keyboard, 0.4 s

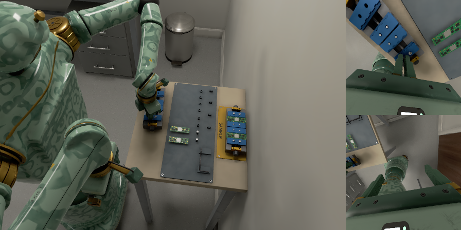R -148 649 229, 0 100 0, -13 0 -99, 110. L -82 903 594, 0 100 0, 51 0 -86, 6. Base. Camera 1804, 1 83 55, 100 -1 0

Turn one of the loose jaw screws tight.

L> d1 e48 x6
